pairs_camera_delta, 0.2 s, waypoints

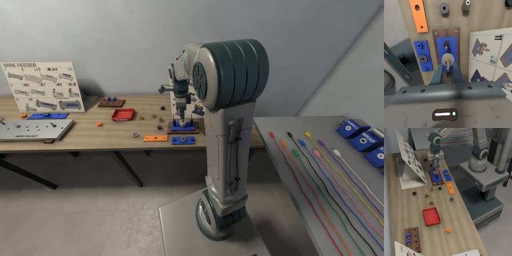R -50 -71 678, 0 69 73, -3 -73 69, 23. Camera 556, 0 -68 -73

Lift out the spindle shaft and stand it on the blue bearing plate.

position x=+0 y=+8 z=+9 rotation rx=+0.3 ry=+0.0 rz=+0.0
